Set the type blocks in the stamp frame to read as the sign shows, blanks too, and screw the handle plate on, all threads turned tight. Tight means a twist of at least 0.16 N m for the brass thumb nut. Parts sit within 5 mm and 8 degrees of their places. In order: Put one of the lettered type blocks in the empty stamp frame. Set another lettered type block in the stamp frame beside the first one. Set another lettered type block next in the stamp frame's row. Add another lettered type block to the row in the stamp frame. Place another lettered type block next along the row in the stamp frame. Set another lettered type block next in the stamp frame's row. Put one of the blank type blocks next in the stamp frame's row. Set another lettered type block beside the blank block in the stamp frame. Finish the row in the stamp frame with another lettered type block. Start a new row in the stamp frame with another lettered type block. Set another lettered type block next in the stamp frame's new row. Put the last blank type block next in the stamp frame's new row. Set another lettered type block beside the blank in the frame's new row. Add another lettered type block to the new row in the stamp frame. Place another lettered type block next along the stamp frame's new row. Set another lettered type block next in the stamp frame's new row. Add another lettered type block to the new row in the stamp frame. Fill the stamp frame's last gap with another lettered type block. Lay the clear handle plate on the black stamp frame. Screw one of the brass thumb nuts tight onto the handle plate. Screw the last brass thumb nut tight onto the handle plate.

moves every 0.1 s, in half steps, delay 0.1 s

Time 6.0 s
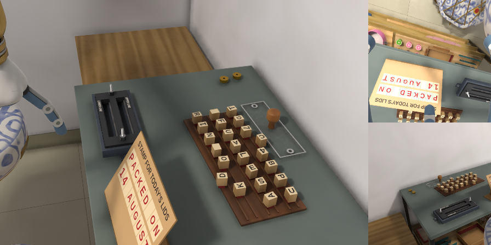C537 R437612382500600499497501600142t500418647i571541647m429541647e376518428

hold
B502497503
B507488509
B514475518
B520464526
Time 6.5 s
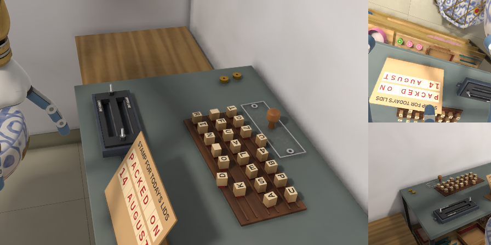C537 R439612381500600499495501600142t500418647i571541647m429541647e377518426

B526456533
B529451538
B530450539
B530450538
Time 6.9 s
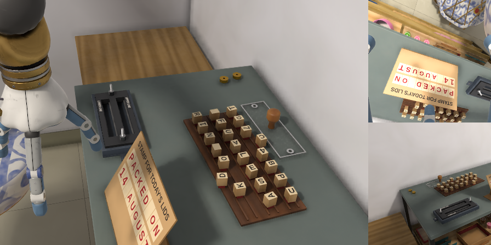C537 R457612370500600499485501599142t500418647i571541647m429541647e389518409

B528453536
B524460530
B518470523
B511481515
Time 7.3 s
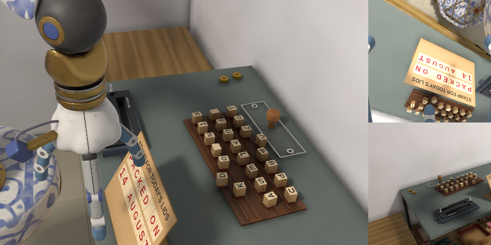C537 R475612361500600499475501597142t500418647i571541647m429541647e404518393

B504492507
hold
hold
hold
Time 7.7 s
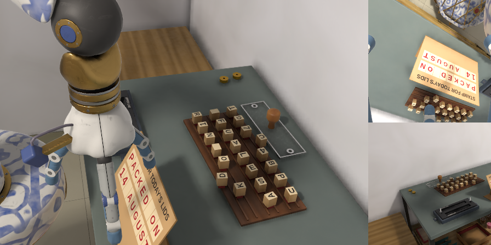C537 R478612360500600499473501596142t500418647i571541647m429541647e408518389

hold
Rt500502499i496497500m504497500
Rt500518506i480489506m520489506
Rt500522506i480488506m520488506
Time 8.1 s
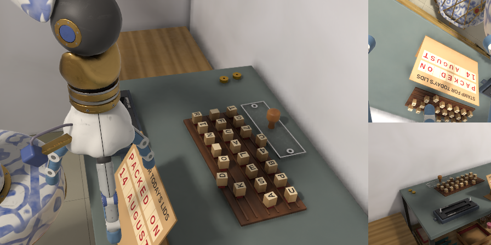C537 R478612360500600499473501596142t500420647i568539647m432539647e408518389

Rt500521505i480488504m520488504
Ri479488502m521488502
Rt500508500i479488500m521488500
Rt500507499i480489498m520489498
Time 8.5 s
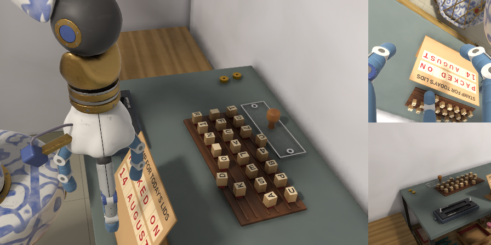C537 R478612360500600499473501596093t500442653i546526652m454526652e408518389

Rt500508499i480489497m520489497
Rt500510497i481489495m519489495
Rt500511497i484491496m516491496
Rt500511496
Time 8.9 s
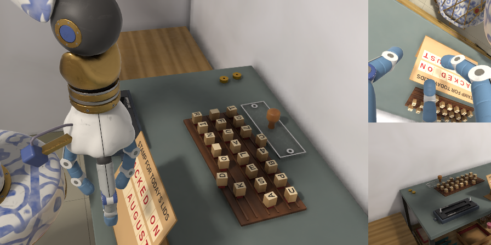C537 R478612360500600499473501596044t500454651i519511649m481511649e408518389

Rt500508497i495497498m505497498
R505500504t500503499
R526504519500506500500t500502499
R550510538500512500500
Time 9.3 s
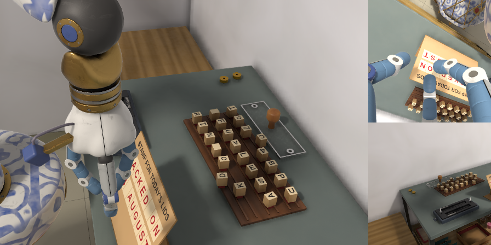C537 R478612360500600499473501596027t500463647i512507647m488507647e408518389

R572514553500528500500
R583514563500544500500
R587516567500550500500
R589516568500552500500
